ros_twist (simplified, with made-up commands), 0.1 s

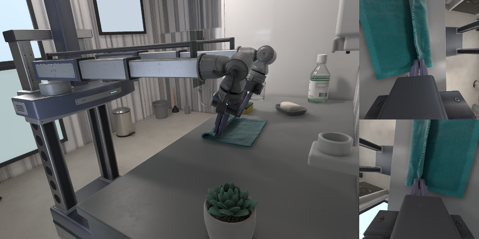R 827 -81 894, -37 23 -90, 93 7 -37, 4. L 824 110 894, -36 -25 -90, -93 2 37, 3. Camera 1125 -721 1183, -54 77 -32, 83 55 -8

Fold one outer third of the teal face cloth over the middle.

right_twist: {linear: {x: 0.010, y: 0.001, z: -0.017}, angular: {x: -0.60, y: -0.07, z: 0.10}}
right_gripper: {position: 0.000}
left_twist: {linear: {x: 0.019, y: 0.004, z: -0.028}, angular: {x: 0.65, y: 0.01, z: -0.12}}
left_gripper: {position: 0.000}
